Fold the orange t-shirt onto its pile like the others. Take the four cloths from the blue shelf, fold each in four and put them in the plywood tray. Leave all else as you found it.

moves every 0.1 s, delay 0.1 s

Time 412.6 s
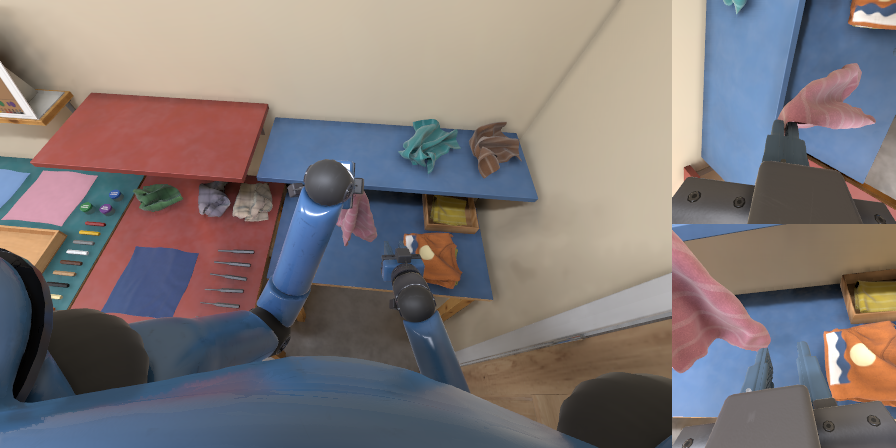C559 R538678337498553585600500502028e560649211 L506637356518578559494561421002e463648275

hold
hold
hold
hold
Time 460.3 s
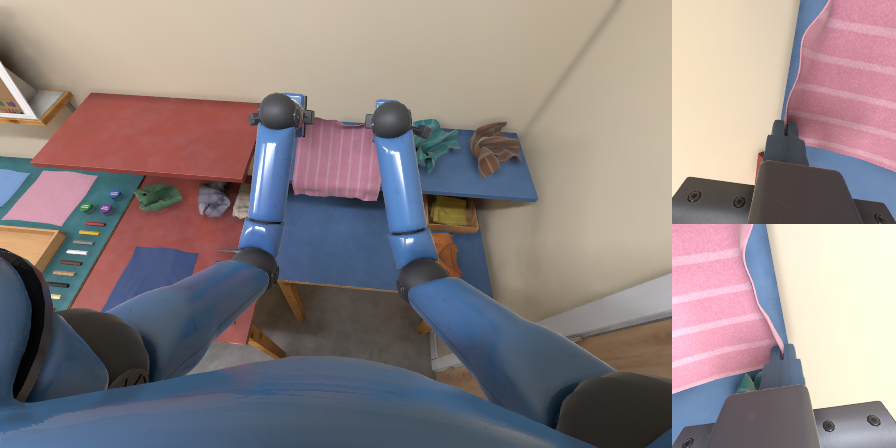C559 R529631406507564577506423564002e540632293 L476631412511564576491577437002e456636301

hold
hold
hold
hold
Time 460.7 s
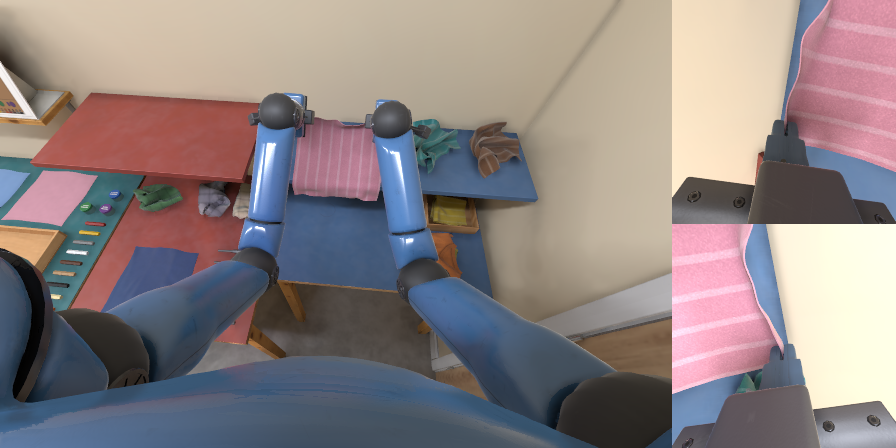C559 R529631406507564577506423564002e540632293 L476631412511564576491577437002e456636301

hold
R501500502499500501500 L500499502499500500500
R501500505 L500499505
R501500507499500500500 L500500507499500501500
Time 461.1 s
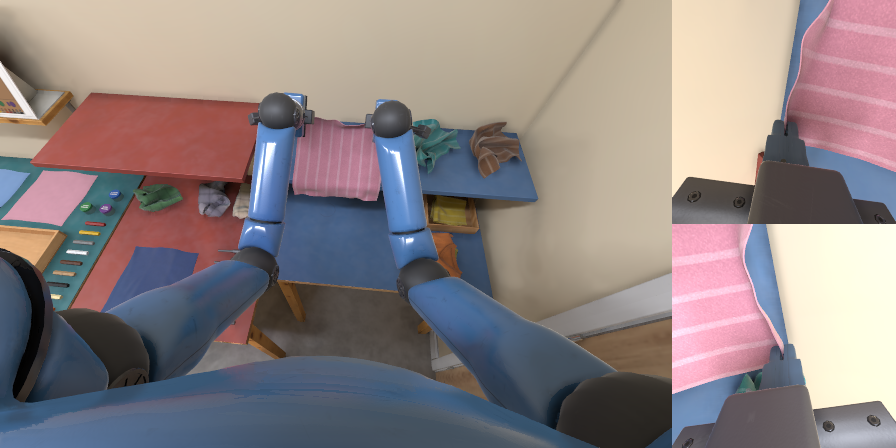C559 R529631407506564576506424564002e540632295 L476630413511565576491576436002e457635303

R501500507 L501501507
R501500506 L501500506
R501500506499500500500 L501499505
R501500505 L500499505499500500500
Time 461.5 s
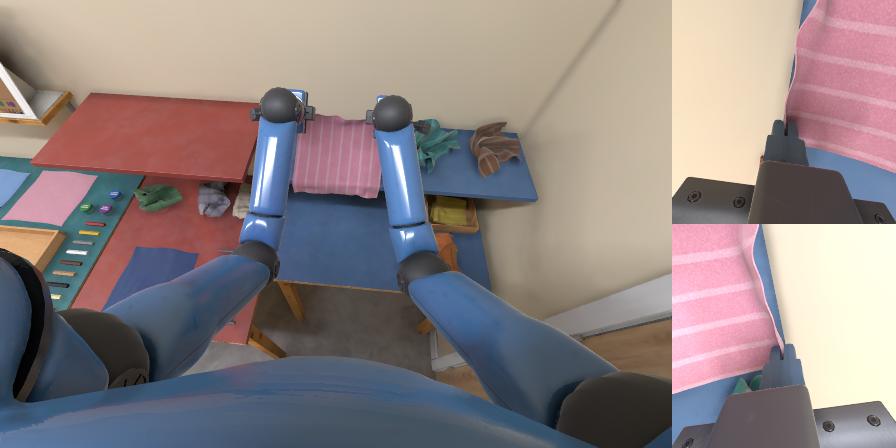C559 R529631410506565576506424565002e540629297 L477631416510565575490576436002e457633304

R501499505 L500500505
R500500503 L500500503
L500500501
hold
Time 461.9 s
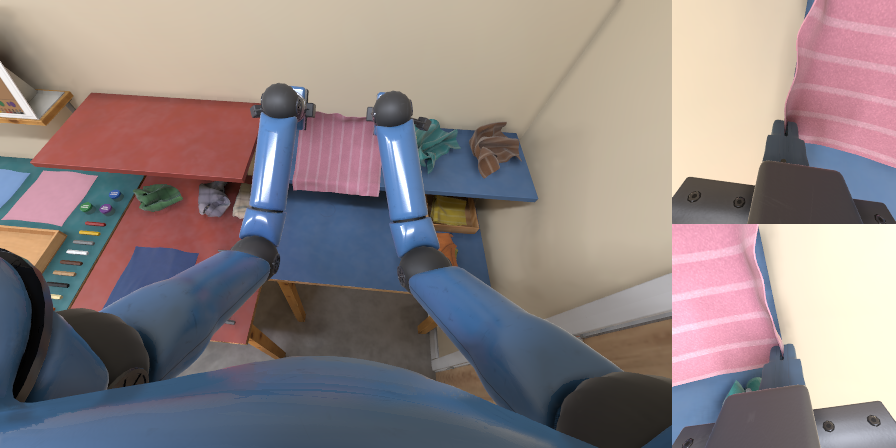C559 R530631412506566575506425565002e540628298 L477631418510566574490575435002e457632306

hold
hold
R500499500
hold
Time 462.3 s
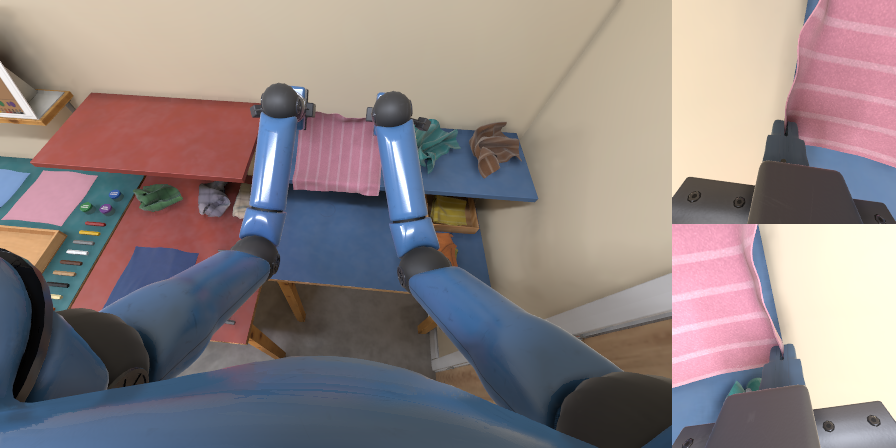C559 R530631412506566575506425565002e540629298 L477631418510566575490575435002e457632306

L500499499
hold
hold
hold
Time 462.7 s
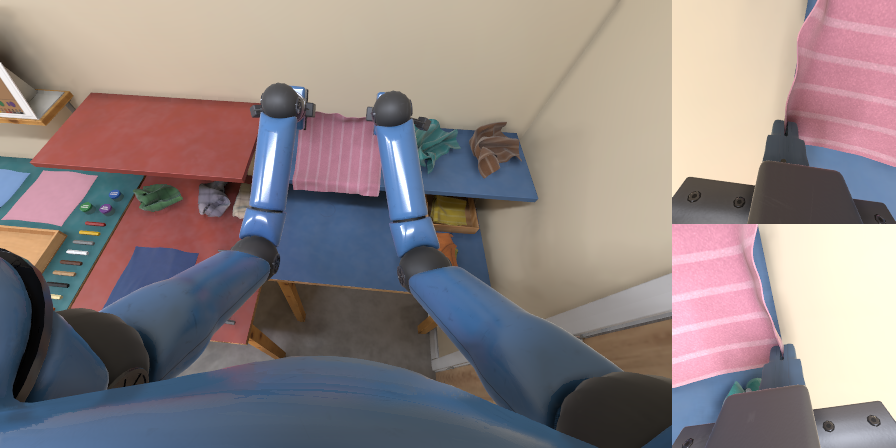C559 R530631412506566575506425565002e540628298 L477631417510566575490575435002e457632306

hold
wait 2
R500501502 L501501503
R500502503 L501503504500499499500
R500502499 L500504500501499499500
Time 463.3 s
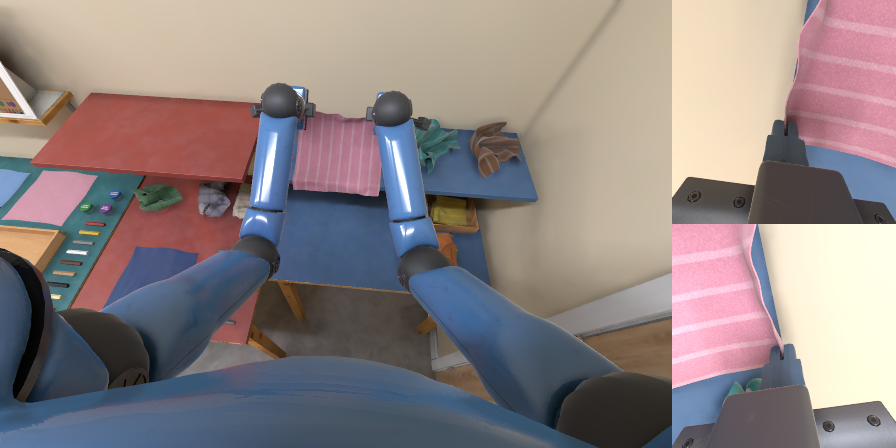C559 R530631413506566575506425565002e540628298 L477631418510566574490575435002e457632306

R499504494501500500500 L500505494502500500500
R498505487502500499500 L499505487502500500500
R498505482503500499500 L498505482502500499500
R498507478 L498506478503500499500
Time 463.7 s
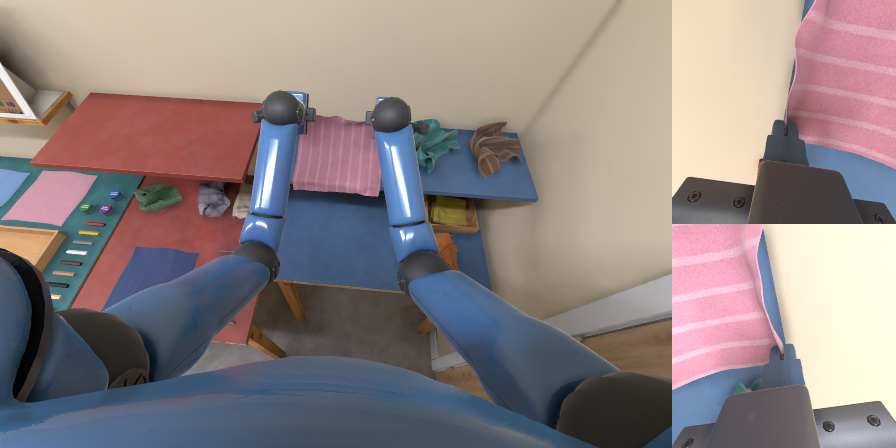C559 R529633410507564576506423564002e540631295 L477633416510564576491577436002e457635302

R498508477502500500500 L498507477
R498508478502500500500 L498508479502500500500
R498508480502500500500 L498508480502500500500
R498508482503501500500 L498507482503500500500
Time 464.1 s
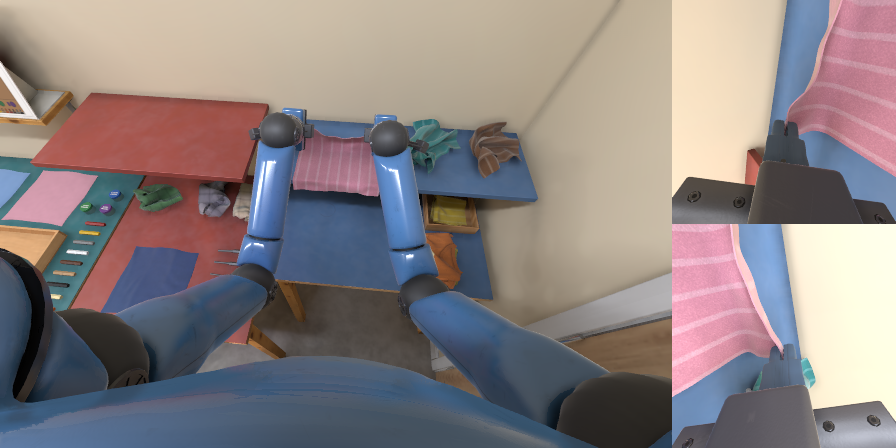C559 R528637400507561579505421561002e541639284 L476637405511561579492579440002e455643291

R498508483504501500500 L498507483504500499500
R498507483504500499500 L498507483504500499500
R498507483504500499500 L498507483504500500500
R498507483504500500500 L498507483504500500500
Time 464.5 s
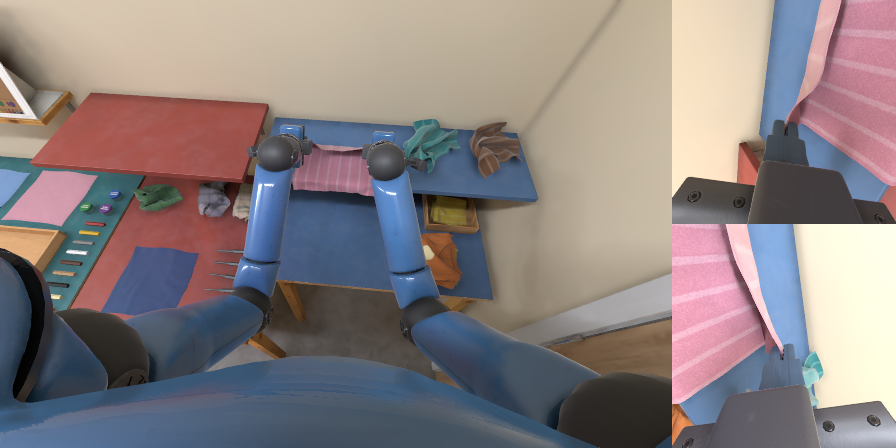C559 R527640392508557582505418556002e542645274 L475640397511556582493583444002e453647280

R499507483504500500500 L498507483504500499500
R499507483504500500500 L499507483504500499500
R498507484504500499500 L499507484504500500500
R498507484504500499500 L498507484504500500500
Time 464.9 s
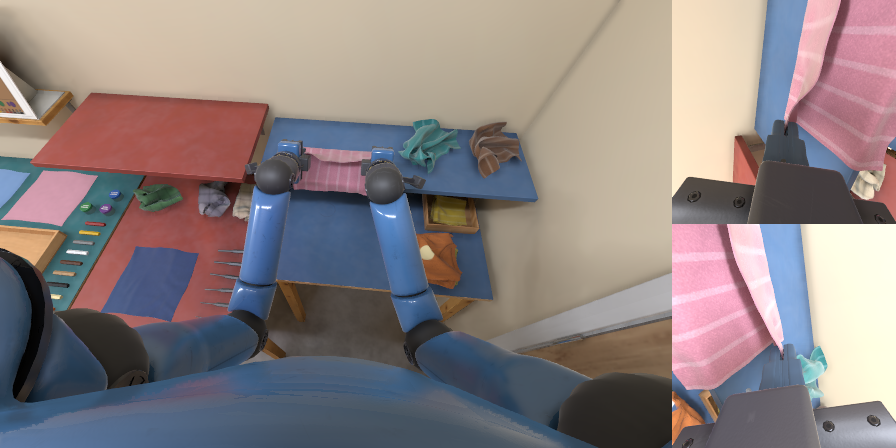C559 R527643384508551585505414551002e544648264 L474643390512551585493586449002e451651270

R498508484504500500500 L498507484504500499500
R499507484505500500500 L499507484505500499500
R499507484505500500500 L499507485505500499500
R499507485505500499500 L498508485505500499500
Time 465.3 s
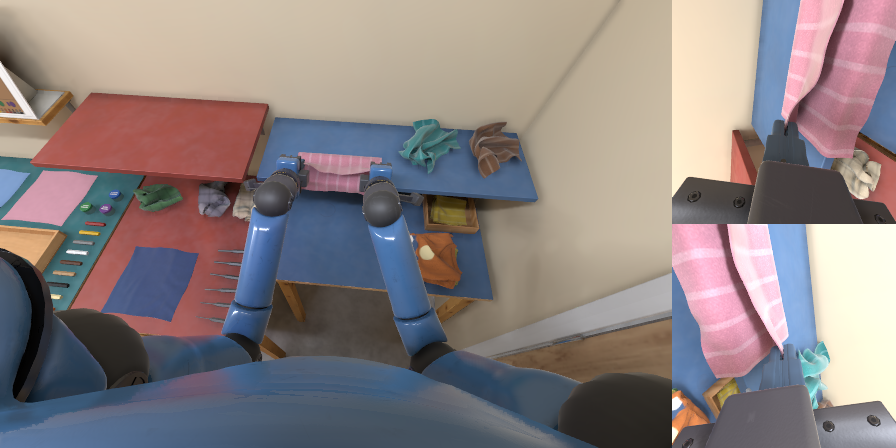C559 R526646378508546588504411546002e546651257 L473646384512546588494589454002e449652261

R498507486504500499500 L498507486504500499500
R498505491 L499504491
R500502497501500500500 L500501497501500500500
R500500501
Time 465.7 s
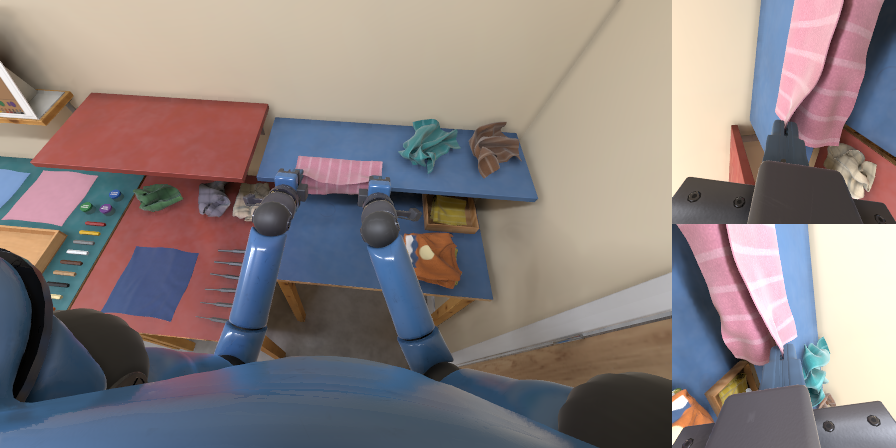C559 R525649372509541591504409541002e548652249 L473649378513541590495591459002e447653253

L500501501
hold
hold
hold
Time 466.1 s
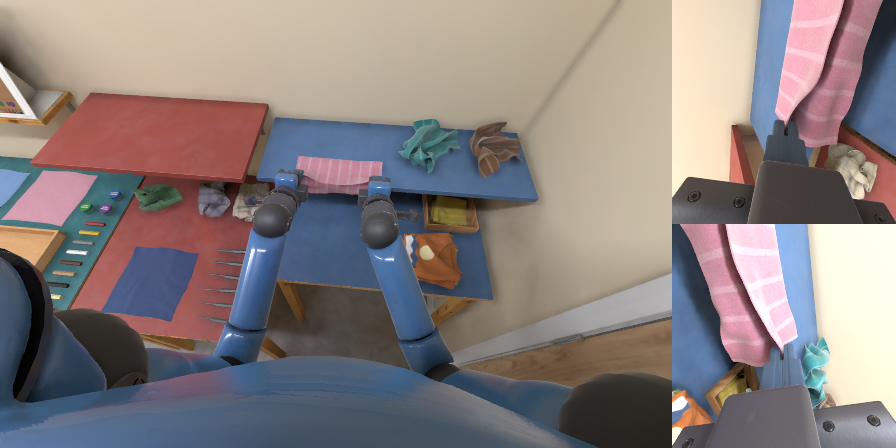C559 R525649372509541591504409541002e548652249 L473649378513541590495591460002e447653252

hold
R501494508498500500500 L501494508498500501500
R502488516496499501500 L501488516496501501500
R503487520495499501500 L501487520495501501500
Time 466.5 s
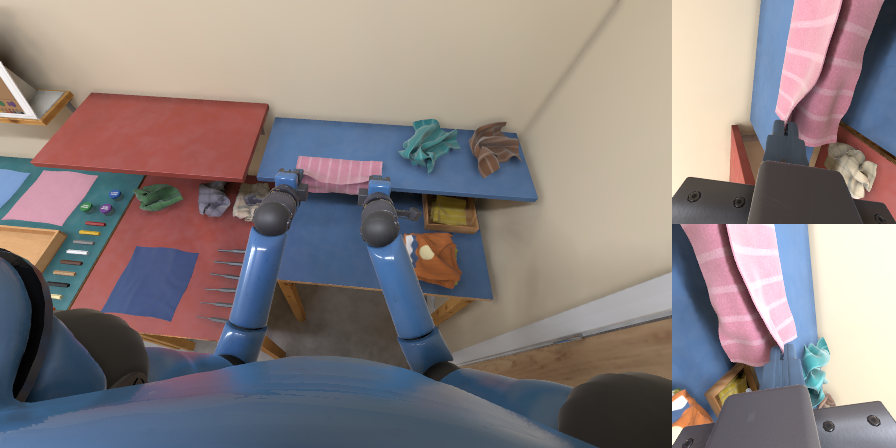C559 R525647375508543590504410543002e547651255 L473647381513543590494591458002e448653259

R502488521495500501500 L502488521494500501500
R502487521495500500500 L502487520494500501500
R502487520495500500500 L502487520495500501500
R502487520495500501500 L502487521495500501500
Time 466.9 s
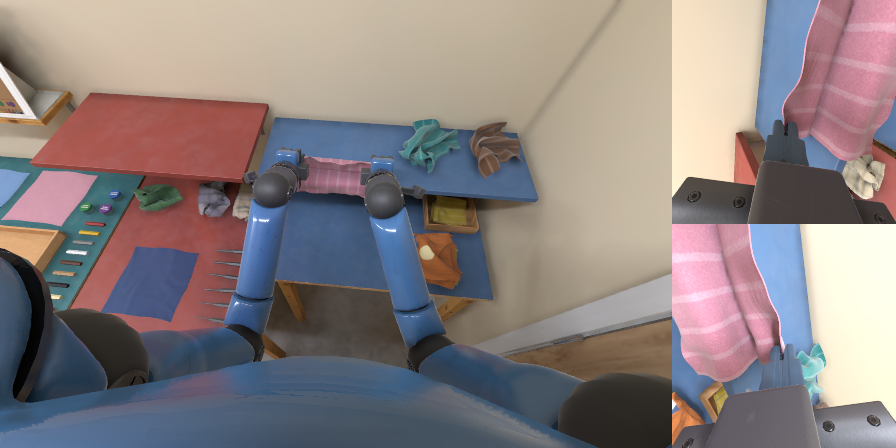C559 R527642384507550586504413550002e544648266 L474642389512550585492586450002e451650272

R503487522495500501500 L503487522495500501500
R503487524495500500500 L503487524495500500500
R503487526495500500500 L502487526495500500500
R502488526495500501500 L502488526495500501500
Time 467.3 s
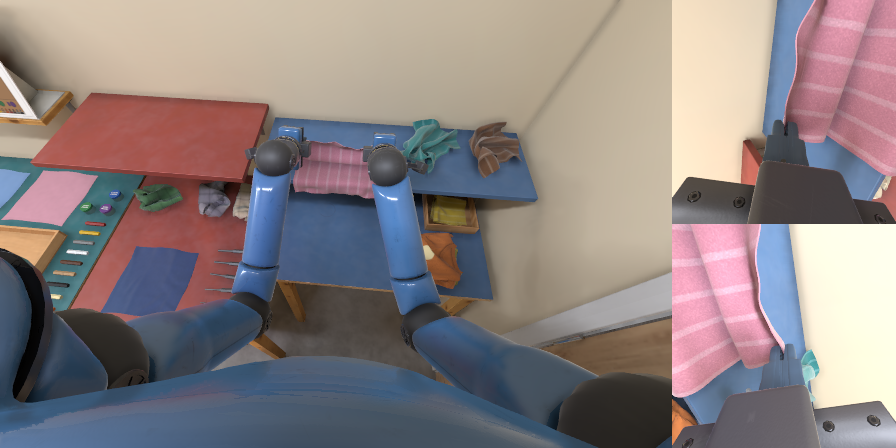C559 R528637393507556583505417556002e542643277 L475637399512556582492583444002e453646284

R502489524495500501500 L503489524495500501500
R503491521495500500500 L502490522495500501500
R503493519495500500500 L502492519496500501500
R501495517496500501500 L502495517497500500500
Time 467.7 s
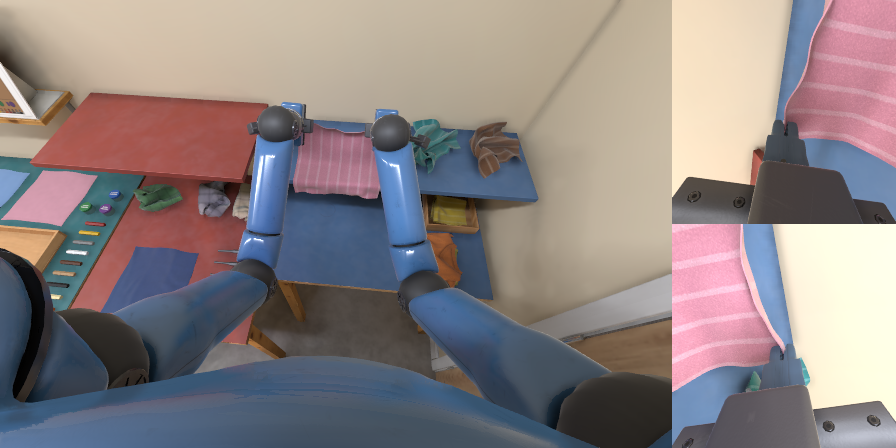C559 R529632405507563577505422563002e540633292 L476632411511563577491577437002e456636300

R501496515 L502497515498500500500
R502497514499500500500 L501497514498500500500
R502498513498500500500 L501497513
R501498512498500500500 L502498512498500501500
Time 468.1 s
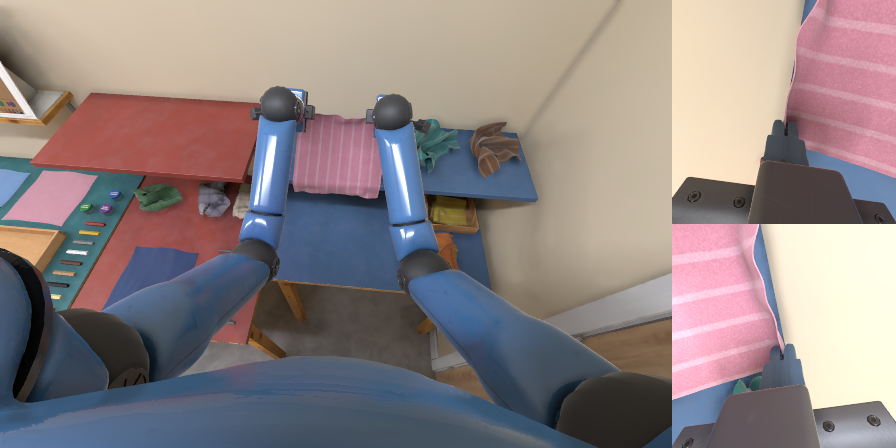C559 R530631411506565575506424565002e540629297 L477631417511566575491575435002e457633305

R501498511498500500500 L502499511
R501498510 L501498510499500500500
R501499508499500500500 L500499508498500500500
R500499504 L500499504
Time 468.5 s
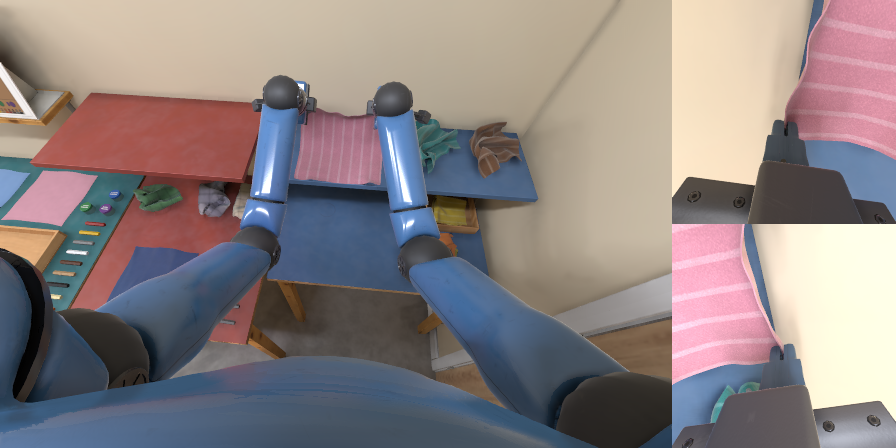C559 R530630416506568573506426567002e540624302 L477630422511568573490574433002e458629310

hold
R500499499
hold
hold
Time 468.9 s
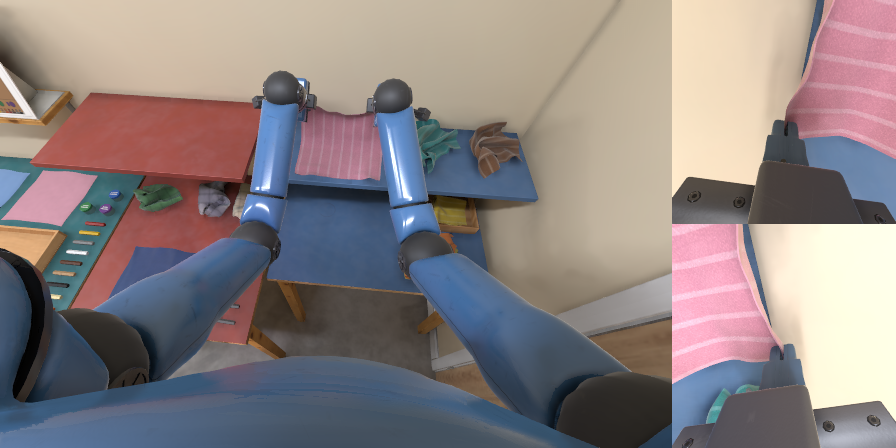C559 R530630418506568573506427568002e540623303 L477630423510568572490573432002e458627311

hold
hold
R499503495 L500503495501500500500
R499506489501500500500 L499505489
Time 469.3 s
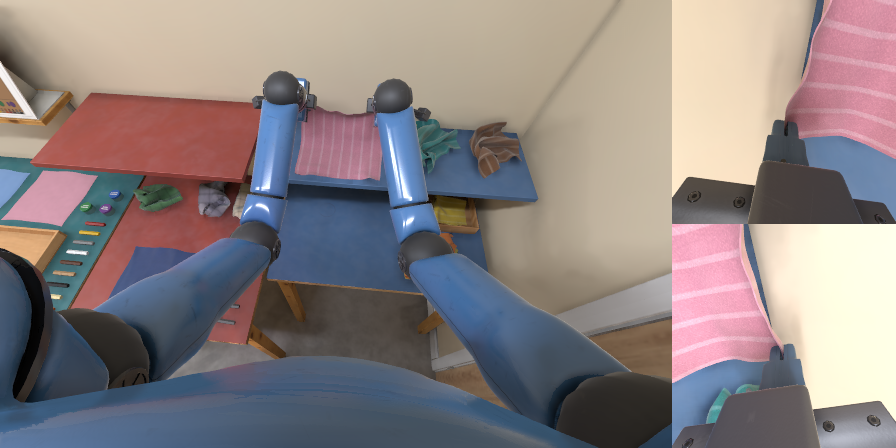C559 R530630417506568573506427568002e540623303 L477630423510568572490573432002e458627311

R499507485 L499506485502500500500
R498506485501500500500 L499506485502500499500
R498506485502500500500 L499507485502499499500
R498507486 L499507486
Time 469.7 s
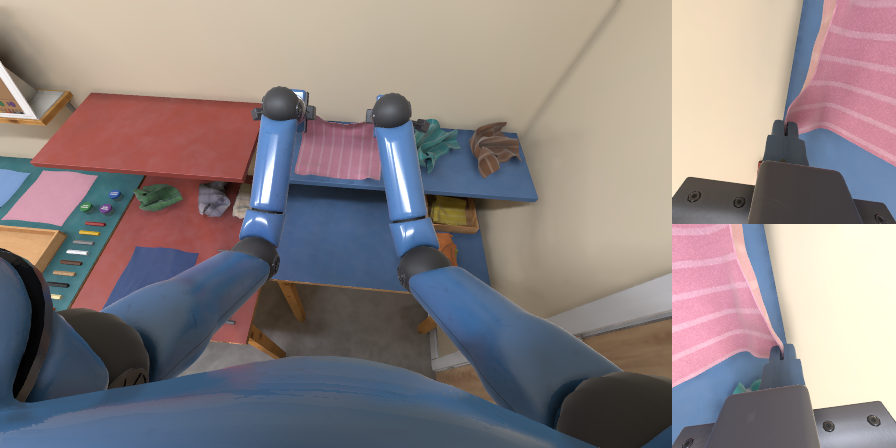C559 R530634411506567574506425566002e540629298 L477634417511566574491575435002e457633306

R498508486501500500500 L499508486501500500500
R499508486501500500500 L498507486502500500500
R499508486502500500500 L498507485502500500500
R499507485503500500500 L499507484502500500500
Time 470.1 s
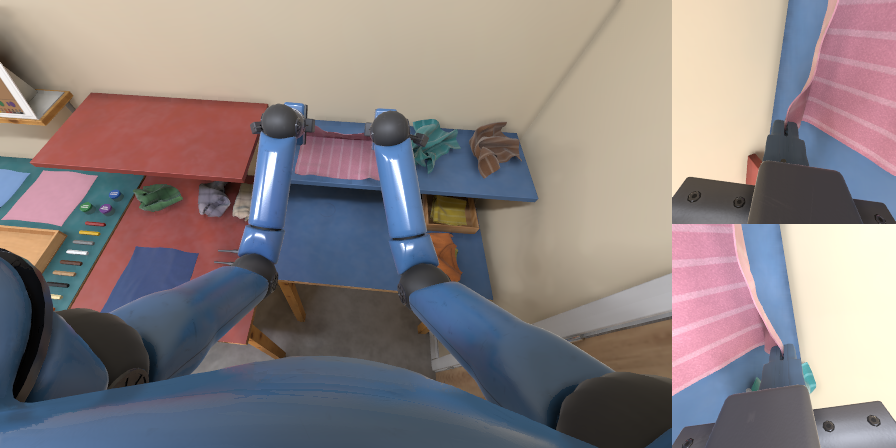C559 R529638404506564576506423564002e541635289 L476637410511564576491577437002e456639297

R498507484503500499500 L499507484503500499500
R498507484503500499500 L498507484503500499500
R498507484503500500500 L498508484503500500500
R499508484502500500500 L498508485503500500500
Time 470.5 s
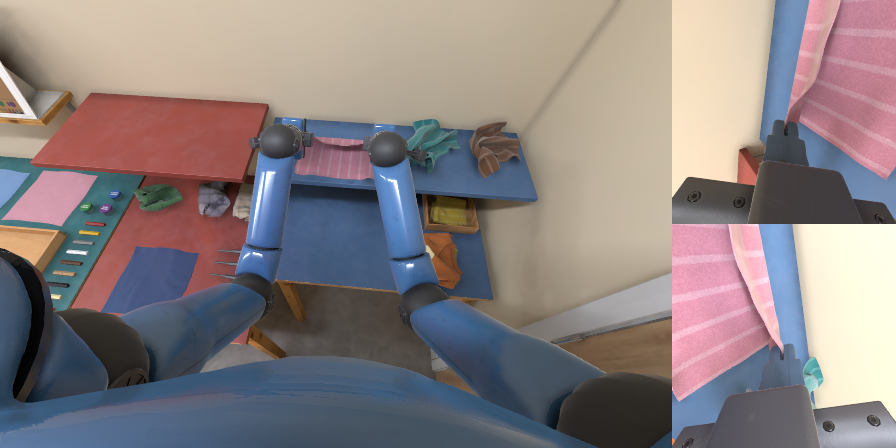C559 R528640398507561579505421561002e541640283 L475640404511561579492580440002e454643290

R499508485502500500500 L498508485503500500500
R498508485503500500500 L499508485503500500500
R498508485503500500500 L499508485502500499500
R499508486502500499500 L498507486502500499500
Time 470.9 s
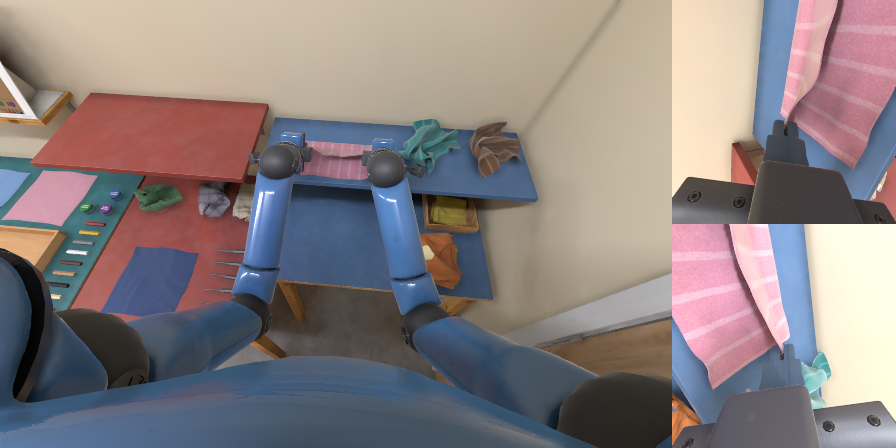C559 R527644391507558581505418557002e542644275 L475644397511557581492582444002e453647281

R499508486502500500500 L498508486502500500500
R498508486502500500500 L499508486502500500500
R498508487502500500500 L499508487502500500500
R499507488502500500500 L499507488502500500500
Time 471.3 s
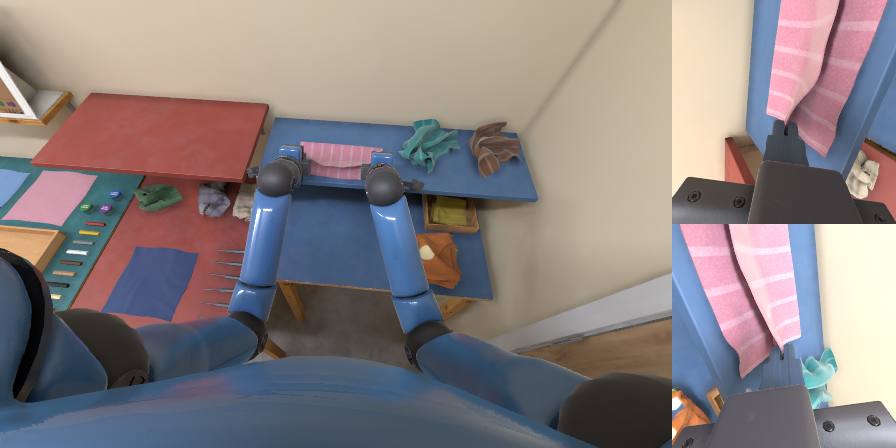C559 R527648385507555583505416555002e544647267 L474647391512554583492584446002e451650273

R499504492 L499505492
hold
hold
hold
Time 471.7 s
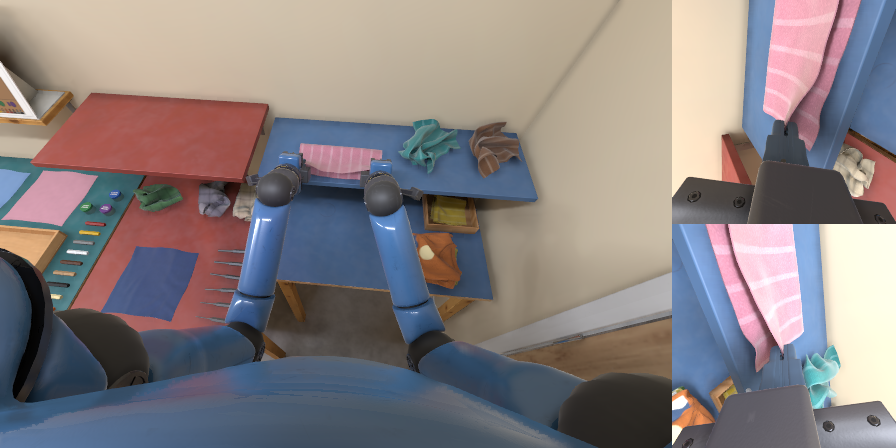C559 R526649383507554584505416554002e545649263 L474649388512553584492585447002e450651268

hold
hold
L501499500501500500500
hold
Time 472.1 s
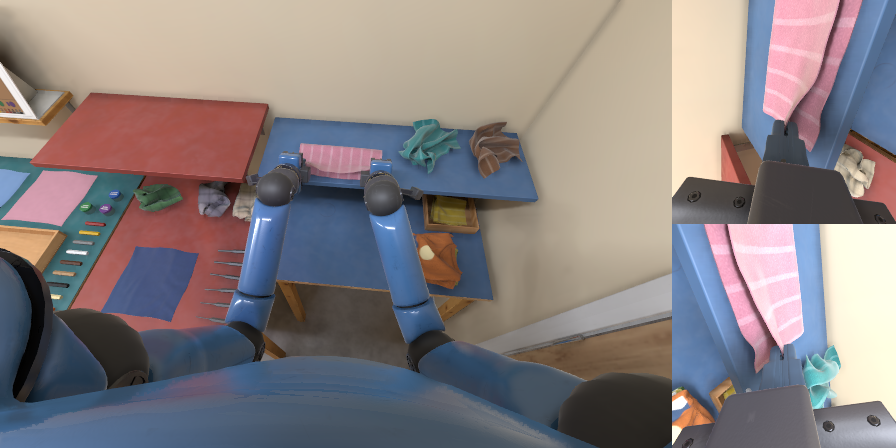C559 R526649383507554584505416554002e545649263 L474649388512553584492585447002e450651268

L500500500
hold
hold
R500503495501500499500 L499503495
R500505490502500499500 L499505490501500499500
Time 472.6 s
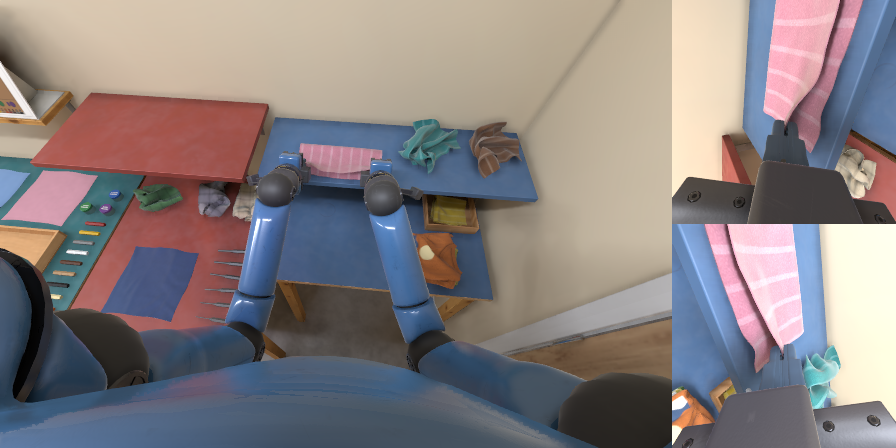C559 R526649382507554584505416554002e545649263 L474650388512553584492585448002e450651268

R499505489503500500500 L499504489502500499500
R499503491 L499503490
R499502494502500500500 L499502493501500500500
R499501498502500499510 L500502497501500500510
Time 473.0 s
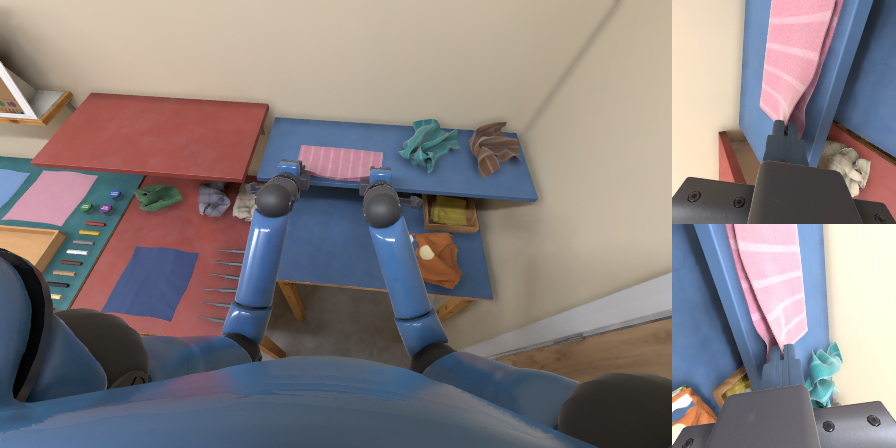C559 R526652378507551586505414550002e546651258 L473652384512551585493586449002e449652262

R500500500501500499507 L500500501501500500507
R500498502500500500515 L500498502501500500515
R500496502 L500496502
R500496501500500500508 L500495501500500500518
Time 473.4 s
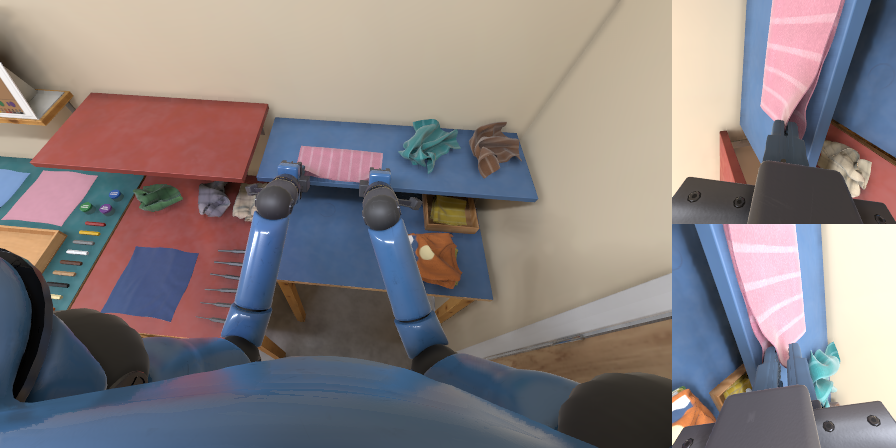C559 R526651378508550586504413550012e546651257 L473651384512550586493587450002e449652261

R500497500
R500497498 L500498498500500500503
R500498495 L500498495
R499499493500500500503 L499498492
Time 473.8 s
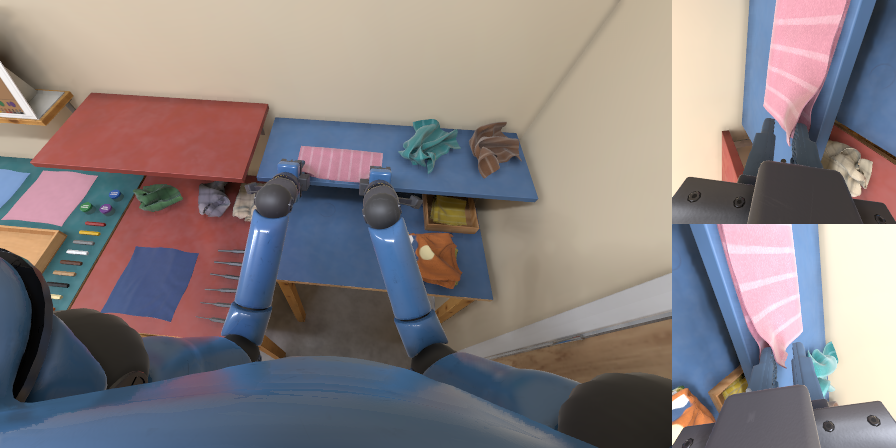C559 R526650378508550586504413550020e546651257 L473650384512550586493587450022e449652262

R499498490 L499498489
R499498486 L498498486
R498498483 L498498483
R498498482 L498498483500500500503
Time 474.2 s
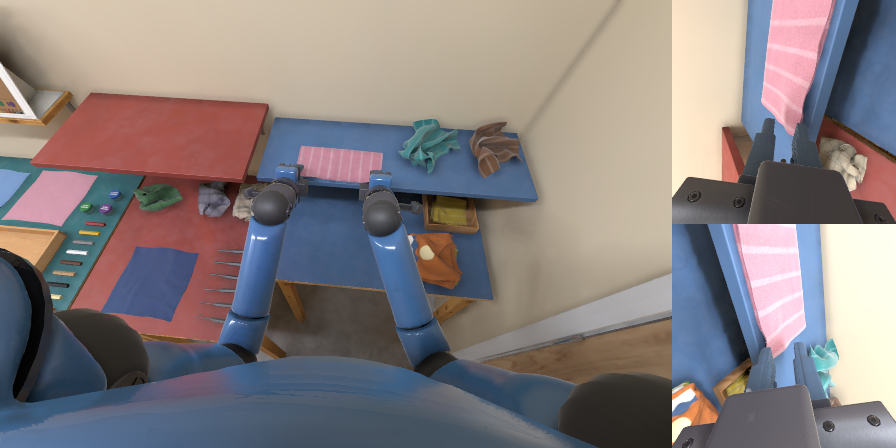C559 R525649372508550586504413550023e547652253 L472649377512550586493587450022e448653256

R499499488 L499499489
hold
hold
hold
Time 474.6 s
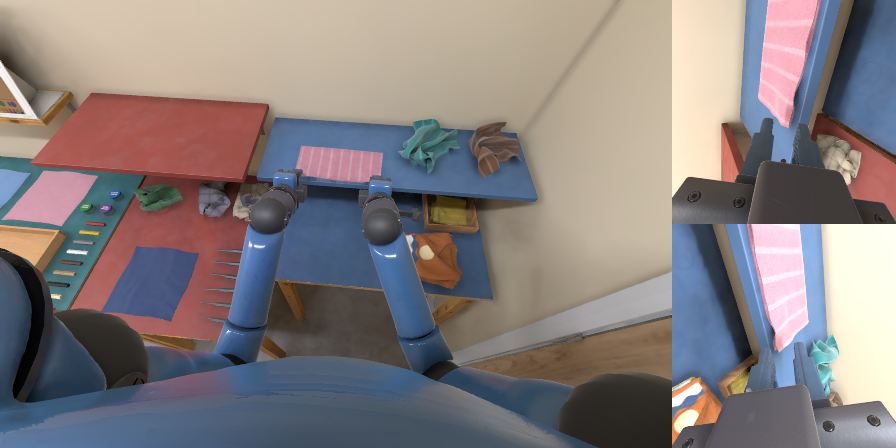C559 R525649369508550586504413550023e548652251 L472649375512550586493587450025e447653254

hold
hold
hold
L500499499
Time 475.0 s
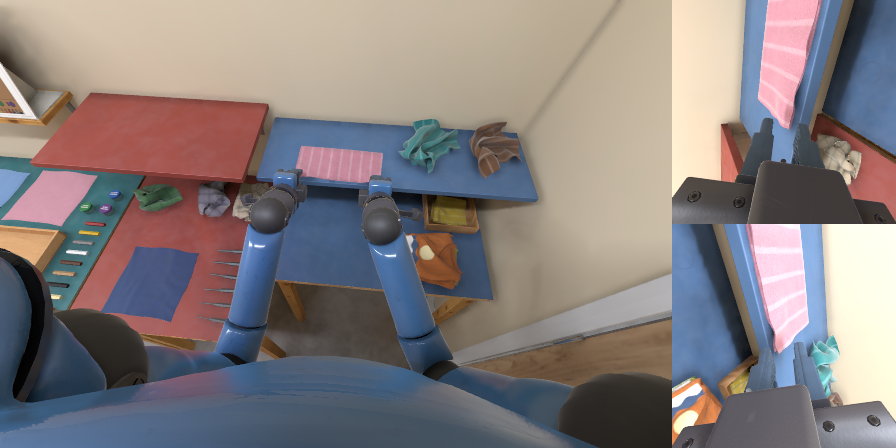C559 R525649369508550586504413550023e548652250 L472649375512550586493586450025e447653254

hold
R498501498501500500503 L501499502498500500500
R495504495502500500500 L502497504494500500500
R492506491503501499506 L504497506490500501500
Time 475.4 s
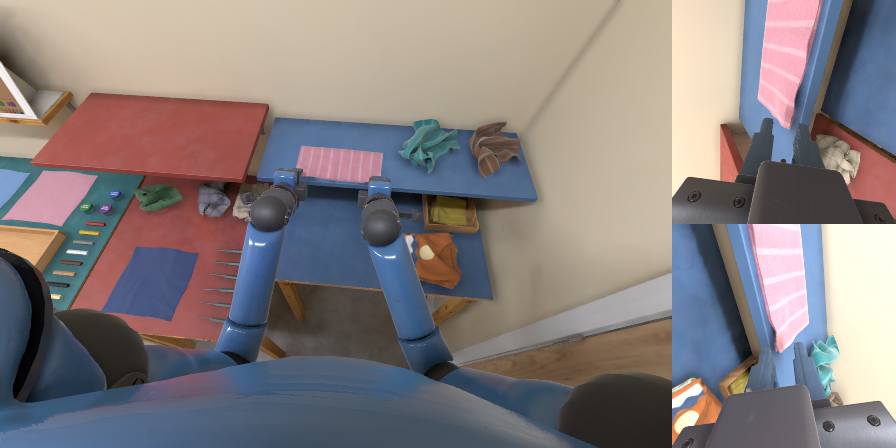C559 R524650368508549587504413548023e548652249 L473648375512554584493584447025e448653257

R490507487505501499500 L506498506486499501500
R488507486506500499509 L508499506484499501500
R487505486506499499500 L508499506483500502500
R486502487506499500504 L509497509483500502503
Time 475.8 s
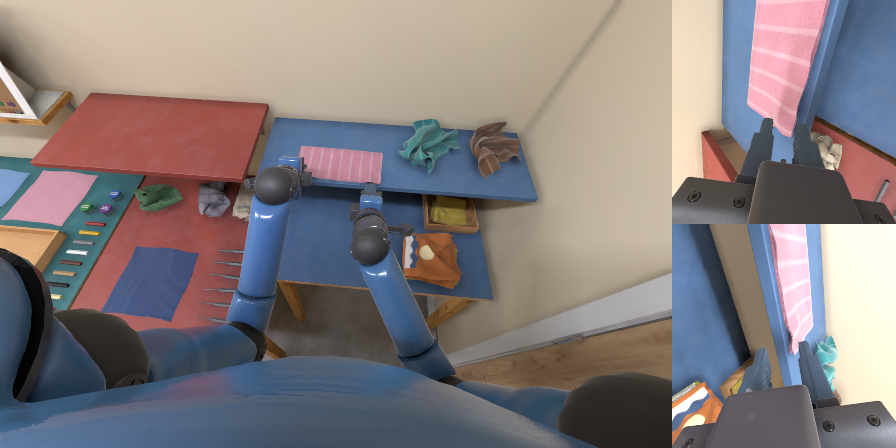C559 R520652363509542590503409542032e549653244 L475648378510569571492572431025e451651269

R485500487507499500500 L512492515484500501500
R485498488507500500503 L513485521487500501500
R486496491507501501500 L513478527492501500500
R486494494507501501500 L514477532496501499500
